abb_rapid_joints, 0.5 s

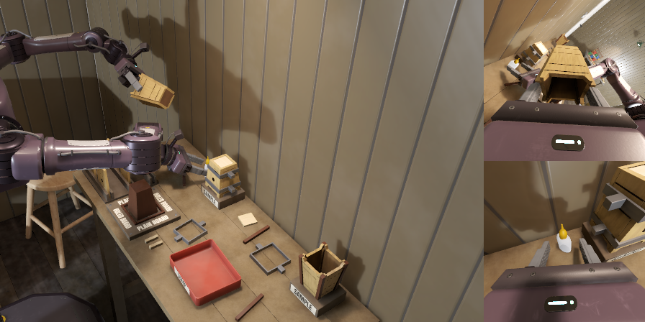R joints 83 21 -110 85 -48 -61 -23, 657 -103 44, 82 -22 -53, -26 -97 1, 58. L joints 76 54 -71 96 -39 41 112, 546 48 288, 4 -95 -29, -66 -25 71, 80. Torso joints 725. Base. Camera -15 -1230 1037, 48 65 -59, 82 -57 4
T_ROB_R: MoveAbsJ [82.7,20.6,-110.4,84.7,-47.5,-61.4,-22.9], vmax, fine, tool0;
T_ROB_R: g_MoveTo 58.4;
T_ROB_L: MoveAbsJ [76.4,54.4,-70.7,96.2,-38.8,40.7,111.8], vmax, fine, tool0;
T_ROB_L: g_MoveTo 80.3;
Set_torso [724.9];
Set_base [0.0,0.0,0.0];

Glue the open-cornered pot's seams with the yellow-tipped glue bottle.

T_ROB_R: MoveAbsJ [82.8,18.6,-114.5,78.8,-40.4,-57.3,-26.1], vmax, fine, tool0;
T_ROB_R: g_MoveTo 43.8;
T_ROB_L: MoveAbsJ [76.4,54.5,-70.6,96.3,-38.7,40.7,111.9], vmax, fine, tool0;
T_ROB_L: g_MoveTo 67.6;
Set_base [0.0,0.1,0.0];
